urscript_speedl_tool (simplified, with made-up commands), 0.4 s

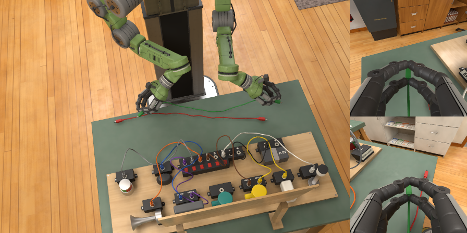R -248 1399 831, -68 59 -44, -55 -1 84, 0, tips 18 -2 145, 18 7 145, -18 8 146, -18 -8 146. L 314 1401 863, 79 59 -16, -19 0 -98, 0, tips 18 4 146, 18 -7 146, -18 -8 146, -18 7 146. Base. Camera 1496, -7 87 49, 100 8 0

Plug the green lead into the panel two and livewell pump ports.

right: speedl(in_tool([0.009, -0.010, -0.003, -0.01, -0.01, 0.03]), a=5)
right: rq_move(255)
right: set_thumb([0.000, 0.000, 0.000])
right: set_index([0.000, 0.000, 0.000])
right: set_middle([0.000, 0.000, 0.000])
right: set_ring([0.000, 0.000, 0.000])
left: speedl(in_tool([0.007, 0.004, -0.006, 0.00, -0.02, -0.03]), a=5)
left: rq_move(255)
left: set_thumb([0.000, -0.009, -0.008])
left: set_index([0.000, 0.012, -0.010])
left: set_middle([0.000, 0.014, -0.011])
left: set_ring([0.000, -0.013, -0.011])
set_base([0.000, 0.000, 0.000])
